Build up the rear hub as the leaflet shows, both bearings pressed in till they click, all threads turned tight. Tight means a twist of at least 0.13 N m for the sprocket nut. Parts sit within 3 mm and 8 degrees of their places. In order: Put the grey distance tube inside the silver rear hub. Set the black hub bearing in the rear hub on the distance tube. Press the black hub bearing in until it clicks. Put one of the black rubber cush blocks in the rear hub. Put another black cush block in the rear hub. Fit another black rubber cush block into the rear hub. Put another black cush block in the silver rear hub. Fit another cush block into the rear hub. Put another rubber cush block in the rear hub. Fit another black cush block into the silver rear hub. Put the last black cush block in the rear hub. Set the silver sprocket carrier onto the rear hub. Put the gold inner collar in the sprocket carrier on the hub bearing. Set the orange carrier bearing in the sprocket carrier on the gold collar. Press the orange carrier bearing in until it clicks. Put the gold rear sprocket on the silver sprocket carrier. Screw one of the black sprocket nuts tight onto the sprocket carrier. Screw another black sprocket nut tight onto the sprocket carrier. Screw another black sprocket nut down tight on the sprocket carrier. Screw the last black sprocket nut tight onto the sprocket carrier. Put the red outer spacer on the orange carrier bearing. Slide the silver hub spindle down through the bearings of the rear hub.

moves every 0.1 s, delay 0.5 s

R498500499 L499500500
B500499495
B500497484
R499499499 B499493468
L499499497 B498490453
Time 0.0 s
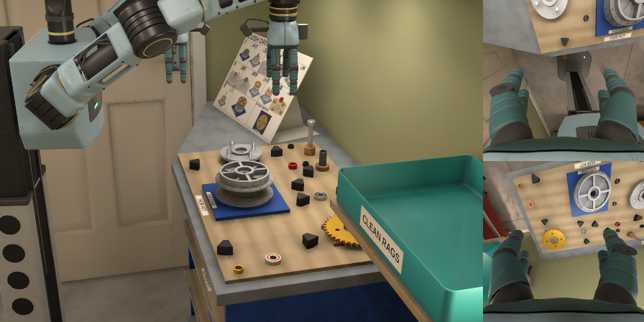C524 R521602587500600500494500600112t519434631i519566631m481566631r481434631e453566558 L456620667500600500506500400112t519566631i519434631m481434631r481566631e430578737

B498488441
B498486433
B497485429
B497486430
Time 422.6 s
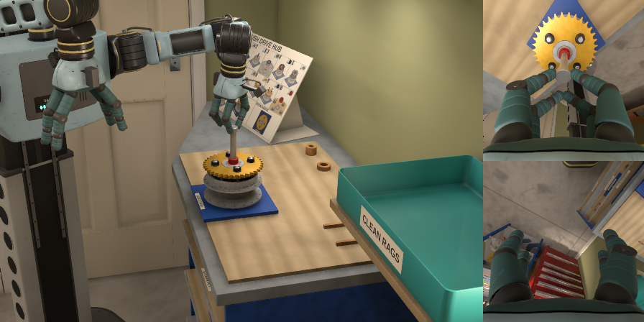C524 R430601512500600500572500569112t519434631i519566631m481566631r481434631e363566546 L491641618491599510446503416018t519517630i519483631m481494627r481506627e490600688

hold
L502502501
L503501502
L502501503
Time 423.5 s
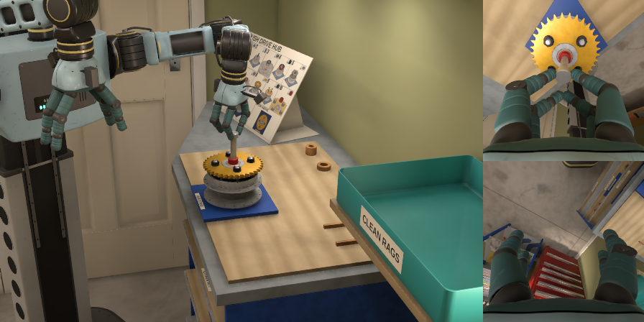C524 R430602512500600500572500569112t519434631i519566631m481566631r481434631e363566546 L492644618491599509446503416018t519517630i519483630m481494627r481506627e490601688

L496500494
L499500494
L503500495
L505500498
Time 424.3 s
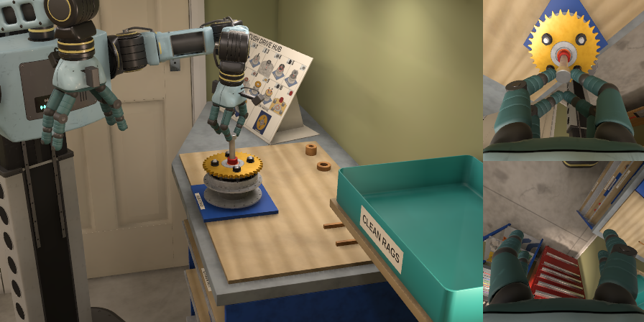C524 R430601513500600500572500569112t519434631i519566631m481566631r481434631e363566546 L491644617491599510446503416018t519517630i519483630m481494627r481506627e490601687

L496501504
L496501500
hold
L498500498
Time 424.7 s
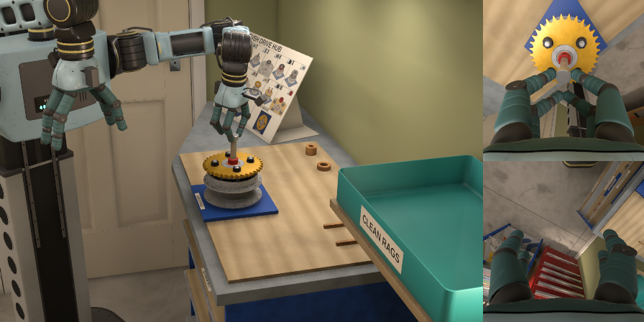C524 R430601512500600500572500569112t519434631i519566631m481566631r481434631e363566546 L492644617491599509446503416017t519517630i519483630m481494627r481506627e490601688

L498499499
hold
hold
L498504500
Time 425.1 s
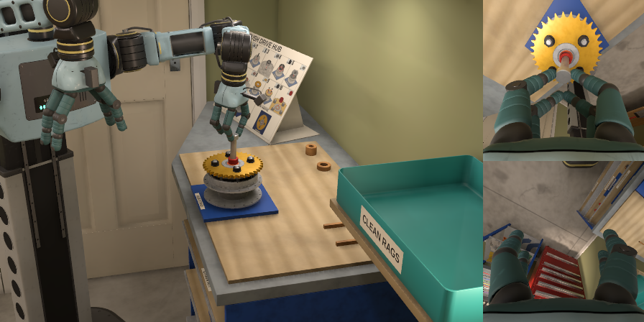C524 R430602512500600500572500569112t519434631i519566631m481566631r481434631e363566546 L492644618491599509446503416018t519517630i519483630m481494627r481506627e490602688

L498510501
L499519501
L499525501
L499525500
L499522500
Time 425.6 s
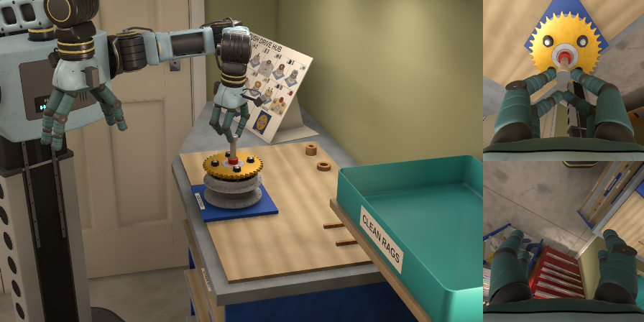C524 R430601512500600500572500569112t519434631i519566631m481566631r481434631e363566546 L492645618491599509446503416018t519517630i519483630m481494627r481506627e490602688

L499517501
L499513501
hold
hold
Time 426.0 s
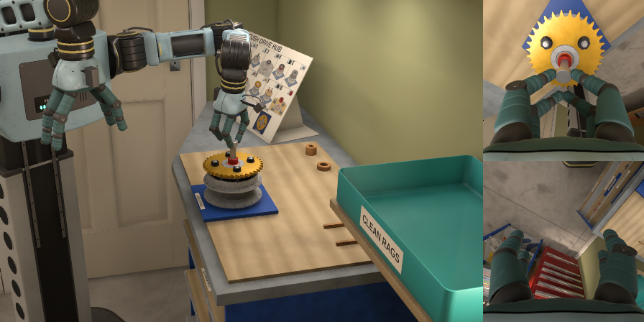C524 R430601512500600500572500569112t519434631i519566631m481566631r481434631e363566546 L492652618491599510446503416018t519517630i519483630m481494627r481506627e490604689

L499501501
hold
hold
L499499500t500495498i500508497m500502499r500498499
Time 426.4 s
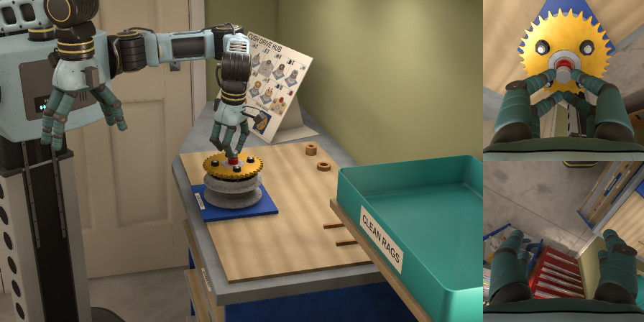C524 R430601512500600500572500569112t519434631i519566631m481566631r481434631e363566546 L492656618491599510446503416018t519517630i519483630m481494627r481506627e490605689

L499497500t500500501i500499500m500501500r500501500
L499492500t500502500i500498500m500498500r500502500
L499485501t500504500i500496500m500496500r500504500e500492497
L498469500t500511500i500490500m500485502r500514502
L494455499499500500500t500520500i500481500m500474503r500526503
L480449496499500501500t500516500i500484500m500475503r500525503
